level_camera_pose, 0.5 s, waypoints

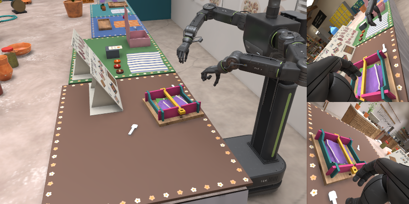R 181 660 1583, -6 99 -12, -56 -13 -82, 31, tips 13 17 105, 20 61 105, 5 61 105, -8 34 55, -17 33 50. L 278 622 1211, -13 98 12, 72 18 -67, 50, tips 13 -8 104, 20 -70 105, 5 -71 105, -8 -33 56, -18 -33 50. Base. Camera 851, -1 52 85, 100 2 0
R545665646494599488444487418031t500500500i500500500m500500500r500500500l500500500 L569655553487598512572518433050t500500500i500500500m500500500r500500500l500500500 B500500500

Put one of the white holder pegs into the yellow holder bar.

R531700642499600499406499467031 L569656553487598512572518433050t500501500l501500499
